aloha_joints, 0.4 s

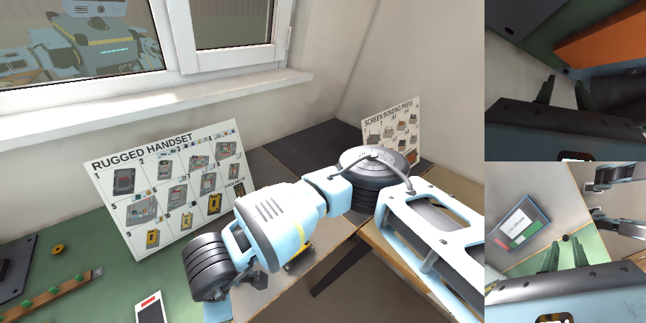R joints 109 3 -106 116 -103 79 16, 287 42 35, 0 0 -100, -99 -17 0, 25. L joints 84 95 -92 90 37 -52 -79, 360 783 43, 21 68 -70, -95 30 0, 39. Torso joints 422. Base. Head -3 41. Camera 190 -4 538, 75 -4 -66, -5 -100 0
[1.464, 1.654, -1.599, 1.570, 0.642, -0.911, -1.379, 0.35, 1.894, 0.053, -1.842, 2.030, -1.796, 1.377, 0.274, 0.23, 0.422, 0.000, 0.000, 0.000, -0.050, 0.720]

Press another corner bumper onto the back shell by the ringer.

[1.464, 1.654, -1.599, 1.570, 0.642, -0.910, -1.379, 0.35, 1.844, 0.059, -1.862, 2.013, -1.848, 1.375, 0.467, 0.23, 0.422, 0.000, 0.000, 0.000, -0.049, 0.720]
